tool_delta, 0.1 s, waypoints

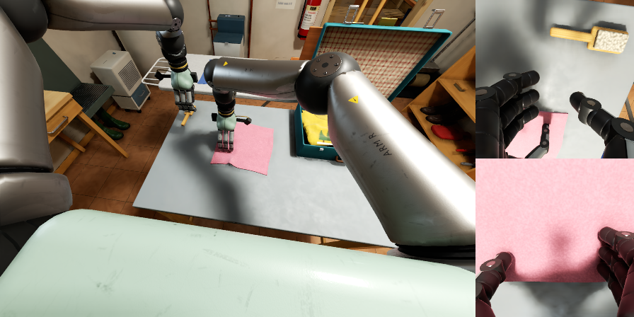R -42 555 454, 0 100 0, -11 0 -99, 100, tips 0 -60 145, 23 57 147, 0 58 147, -23 58 147. L -198 443 544, -1 100 0, 11 0 99, 34, tips 0 27 145, 23 -26 147, 0 -25 147, -23 -26 147. Base. Head 8 58. Camera 575, 0 85 53, 100 0 0

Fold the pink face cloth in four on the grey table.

R496501502500500505499t500499499i500499500m500499500r500499500 L500500500501500500500t500500500i500500500m500500500r500500500 B500500500 E497498
